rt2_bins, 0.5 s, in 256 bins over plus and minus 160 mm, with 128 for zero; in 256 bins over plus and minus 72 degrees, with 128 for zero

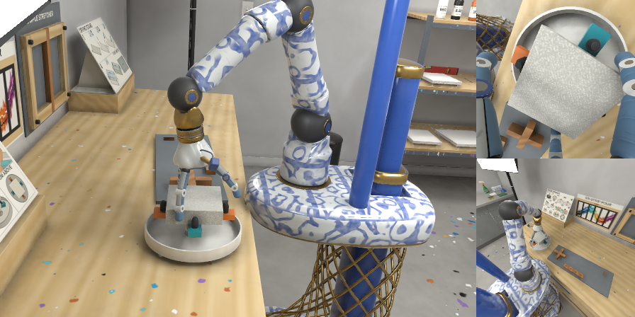R 359 254 970, -17 0 -99, 99 3 -17, 142, tips 0 -88 144, 77 44 143, -76 44 143. Base. Camera 357 1231 1475, -8 -92 -38, -100 5 8

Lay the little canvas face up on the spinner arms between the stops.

0 128 128 195 128 128 128 0 128 128 128 128 128 128 128 128 128 128 128 128
